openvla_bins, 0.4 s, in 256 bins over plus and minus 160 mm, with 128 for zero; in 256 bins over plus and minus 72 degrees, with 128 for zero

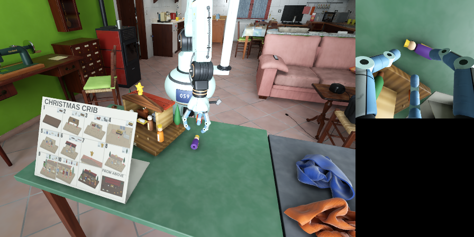R 86 36 822, -2 88 48, -33 44 -83, 58, tips 0 -37 147, 32 18 147, -32 18 146. Base. Camera 559, 0 -84 -54

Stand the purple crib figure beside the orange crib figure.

130 141 137 128 122 125 104 128 128 128 128 128 128 128 128 128 128 128 128
